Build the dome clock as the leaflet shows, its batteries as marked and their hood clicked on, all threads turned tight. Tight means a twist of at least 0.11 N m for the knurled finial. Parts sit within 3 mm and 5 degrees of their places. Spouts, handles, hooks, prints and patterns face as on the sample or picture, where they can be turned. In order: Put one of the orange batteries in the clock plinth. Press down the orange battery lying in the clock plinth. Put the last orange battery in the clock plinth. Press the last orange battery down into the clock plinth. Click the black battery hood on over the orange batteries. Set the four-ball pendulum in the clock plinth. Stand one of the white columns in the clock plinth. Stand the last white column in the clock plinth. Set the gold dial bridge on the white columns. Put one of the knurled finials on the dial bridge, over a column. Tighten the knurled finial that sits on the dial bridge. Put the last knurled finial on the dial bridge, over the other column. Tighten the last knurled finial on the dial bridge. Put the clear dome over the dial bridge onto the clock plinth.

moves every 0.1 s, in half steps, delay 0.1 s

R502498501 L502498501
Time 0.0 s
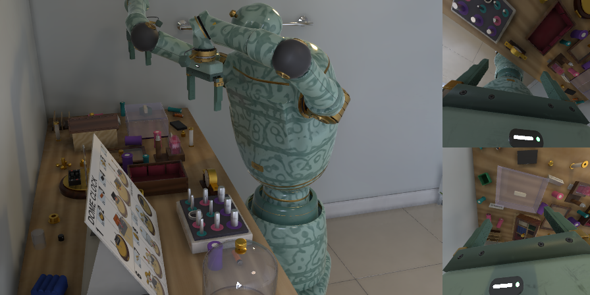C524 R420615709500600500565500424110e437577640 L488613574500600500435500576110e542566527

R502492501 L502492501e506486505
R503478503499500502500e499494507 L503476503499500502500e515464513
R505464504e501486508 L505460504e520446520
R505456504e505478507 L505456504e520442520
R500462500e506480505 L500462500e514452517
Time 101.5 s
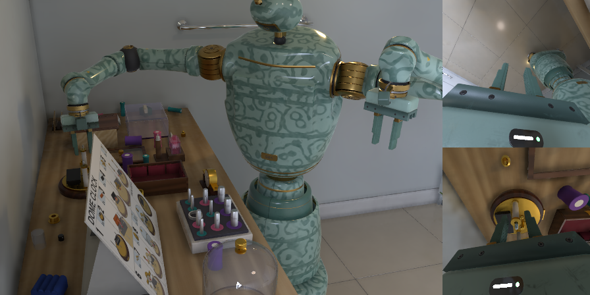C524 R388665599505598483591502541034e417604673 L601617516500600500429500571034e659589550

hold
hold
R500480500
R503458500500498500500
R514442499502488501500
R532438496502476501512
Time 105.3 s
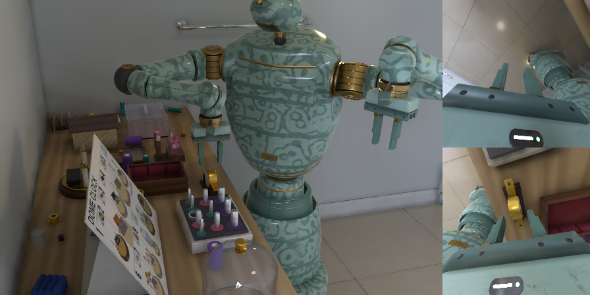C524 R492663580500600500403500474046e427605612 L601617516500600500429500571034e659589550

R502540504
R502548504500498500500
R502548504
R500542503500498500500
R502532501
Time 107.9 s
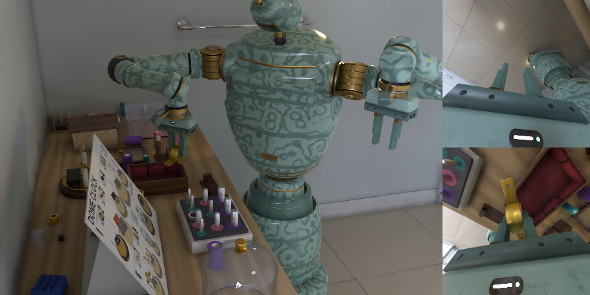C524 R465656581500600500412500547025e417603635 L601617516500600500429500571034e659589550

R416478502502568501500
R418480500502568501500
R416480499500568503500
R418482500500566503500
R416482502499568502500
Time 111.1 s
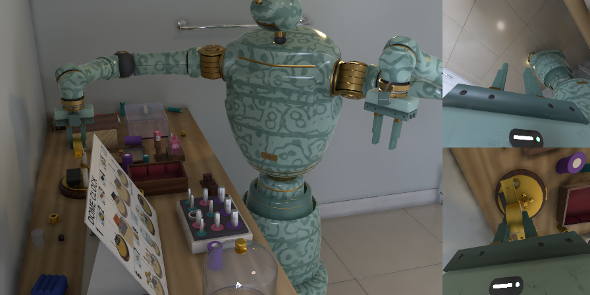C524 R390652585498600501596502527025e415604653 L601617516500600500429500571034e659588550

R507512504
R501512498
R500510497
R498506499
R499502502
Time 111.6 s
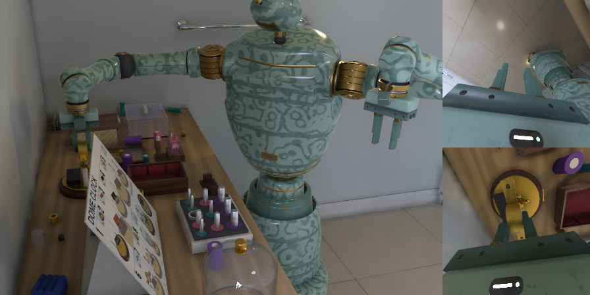C524 R392655585498600500596502528025e415605654 L601617516500600500429500571034e659588550

R502500501
R504500501
R502500501
R502500501
R503502500
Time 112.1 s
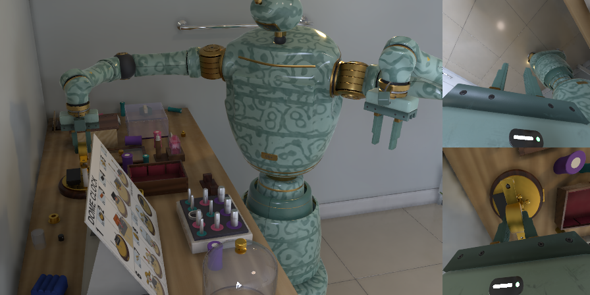C524 R392656585498600500596502528025e415605654 L601617516500600500429500571034e659588550

R504502498
hold
hold
R504498501
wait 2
R503502500
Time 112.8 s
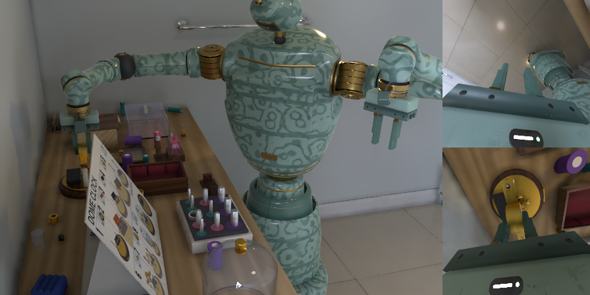C524 R392657585498600500596502528025e415606654 L601617516500600500429500571034e659588550

R502508501
R499508502
R499504502
R497502503
R497504503
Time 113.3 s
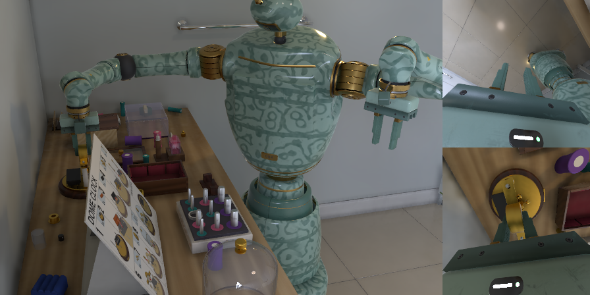C524 R392658584498600500596502528025e415606654 L601617516500600500429500571034e659588550

R495506503502500501500
hold
R499500502
R500502500
hold
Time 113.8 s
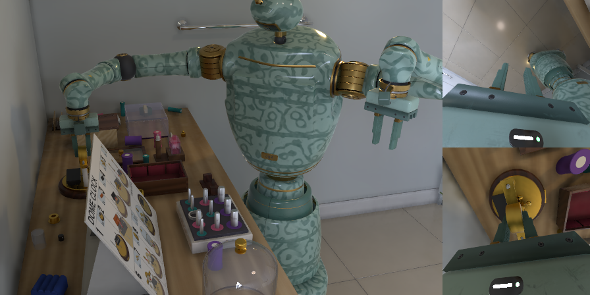C524 R392659585498600500596502528025e415607654 L601617516500600500429500571034e659588550

hold
R500502500502500501515
hold
hold
hold
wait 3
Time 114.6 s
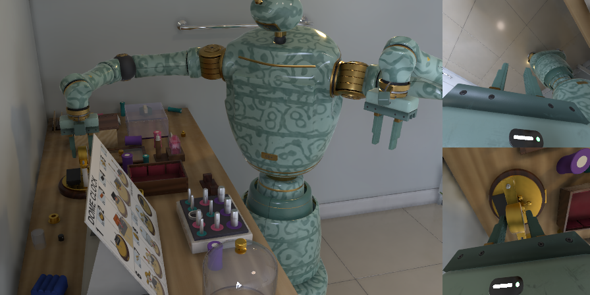C524 R392660585498600500596502528040e415607654 L601617516500600500429500571034e659588550

hold
R500488503
R502472501
R502450501
R500432503500498500500
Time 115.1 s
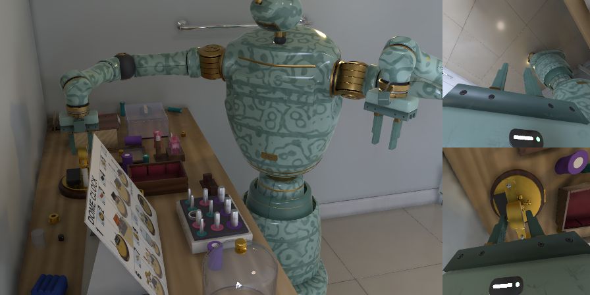C524 R392656585498600501596502528040e415606654 L601617516500600500429500571034e659588550

R494436516498484499495
R486464541498460499500
R479492561500440500500
R478514568501434498500
R478528565500434497500
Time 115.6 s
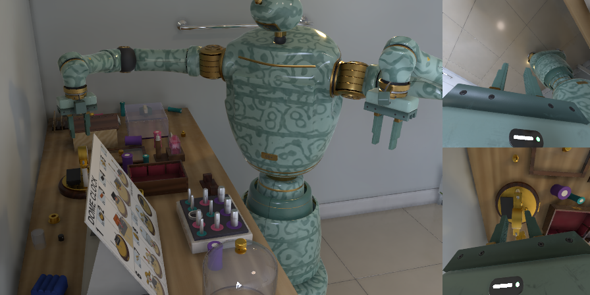C524 R388646594498600499582502557035e415601660 L601617516500600500429500571034e659588550

R479540567500434497500
R478548568500434500500
R476554567500436500500
R480560562501440498500
R483568557501444498500
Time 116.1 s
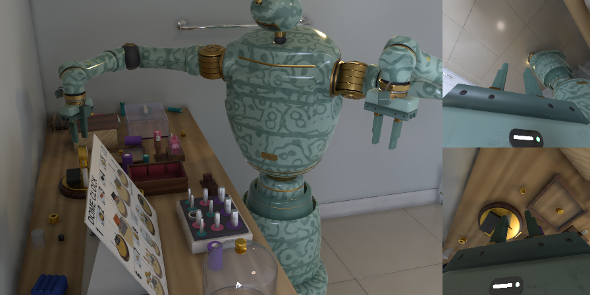C524 R382659612500600499535501594035e417602675 L601617516500600500429500571034e659588550

R485566542500458500500
R492550522499480502500
R499532507
R502512501500498500500
hold
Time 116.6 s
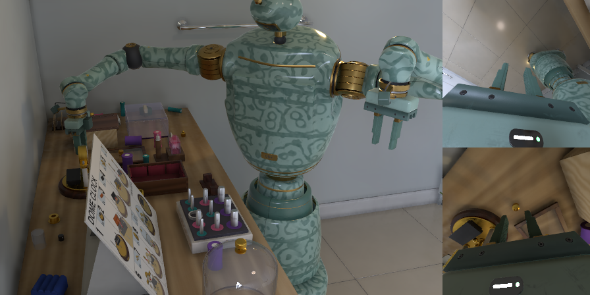C524 R380672619500600500510500599035e419603679 L601617516500600500429500571034e659588550

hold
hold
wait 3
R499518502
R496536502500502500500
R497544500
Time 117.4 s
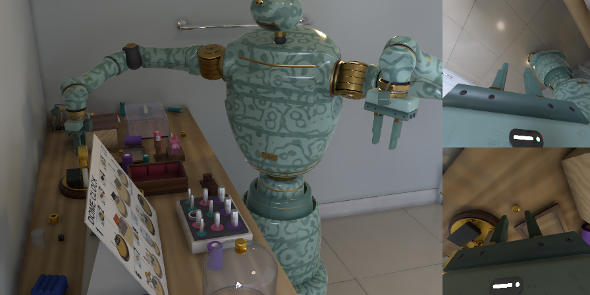C524 R380675619500600500510500600035e419603678 L601617516500600500429500571034e659588550

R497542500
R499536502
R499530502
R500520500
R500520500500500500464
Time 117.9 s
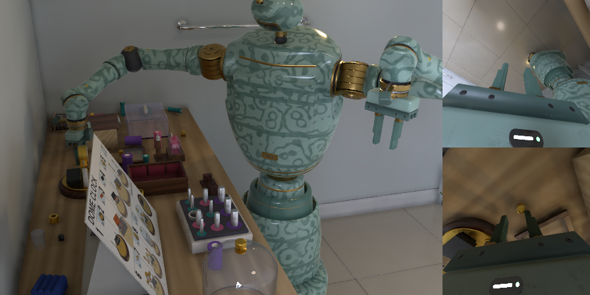C524 R379682619500600500511500599036e418605676 L601617516500600500429500571034e659588550

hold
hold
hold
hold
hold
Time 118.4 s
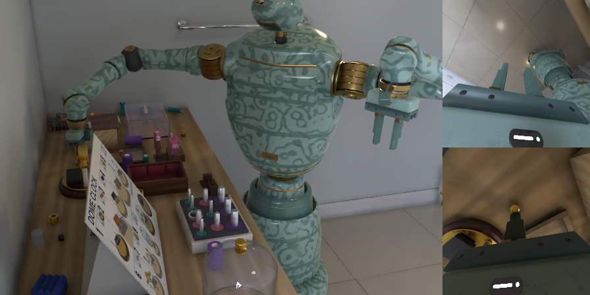C524 R379682620499600501512500599000e418605676 L601617516500600500429500571034e659588550

R498508496
R498494496498498499536
R493480499498498499500
R488468505
R482468508
R481476507
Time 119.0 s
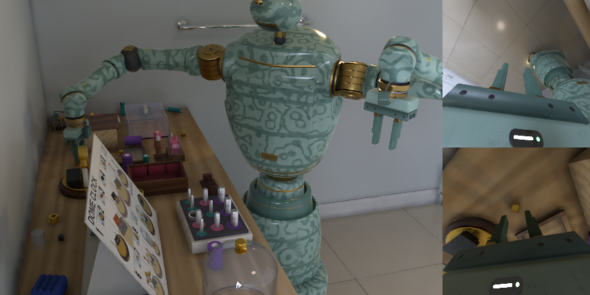C524 R378680619500600500511500599036e418604677 L601617516500600500429500571034e659588550

R488488505
hold
hold
hold
hold
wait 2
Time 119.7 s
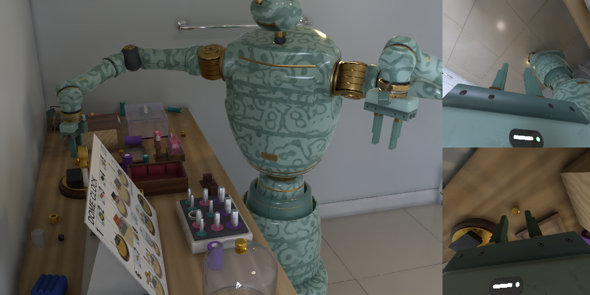C524 R375676621500600500511500599036e418604677 L601617516500600500429500571034e659588550

R498512499
R498524499
R498530499
R500530500
R500526500
